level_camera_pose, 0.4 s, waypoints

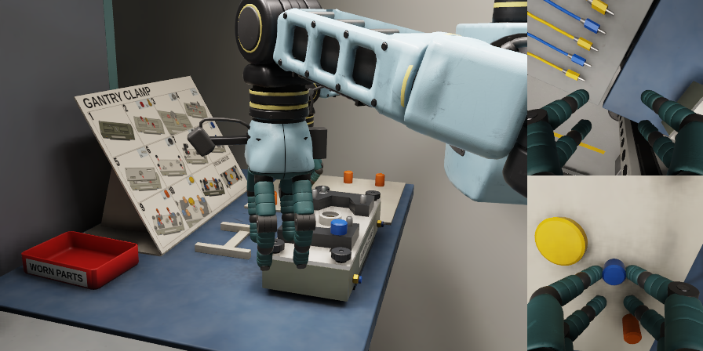R 85 351 1220, 1 100 7, -99 0 16, 21, tips 19 -19 130, 19 18 131, -19 17 130, -19 -17 130. L 15 222 540, 0 100 0, -12 0 99, 52, tips 18 34 131, 19 -34 131, -19 -34 131, -19 34 131. Base. Camera 370, 0 26 96, 100 0 0
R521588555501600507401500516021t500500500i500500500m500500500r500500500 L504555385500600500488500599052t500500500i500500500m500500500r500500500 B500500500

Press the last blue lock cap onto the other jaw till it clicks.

R521584554501600507401500516002t500530484i500457469m500460474r500541474 Lr500501500
